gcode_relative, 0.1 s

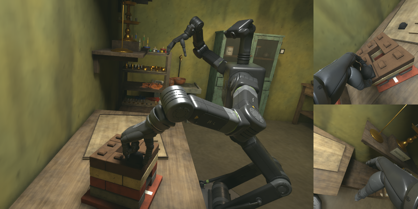R 405 -162 1241, 0 0 -100, 100 0 0, 96, tips 15 -12 123, 21 106 124, 4 106 125, -13 107 122, -28 104 102. L 378 713 983, 1 -1 -100, -100 9 -1, 27, tips 13 -18 124, 16 -75 125, 6 -45 63, -10 -43 56, -22 -42 51. Base. Camera 225 1211 1324, 19 -93 -31, -97 -23 8

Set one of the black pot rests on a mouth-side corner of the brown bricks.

T2 G91 G1 X0.7 Y-0.2 Z3.9 A0.0 B0.0 C0.0 S28.7
T2 M100 (thumb) -0.4 1.1 0.0
